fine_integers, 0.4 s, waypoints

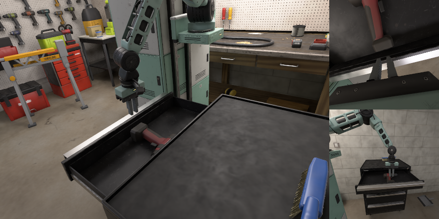R 204 -652 986, -10 1 -99, -8 -100 -1, 15. Camera 789 -1112 1396, -58 65 -50, 78 62 -9
20381,-65187,98636,-31244,1204,1643,1535

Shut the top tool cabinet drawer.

10476,-65321,97779,-31395,428,-1308,1535
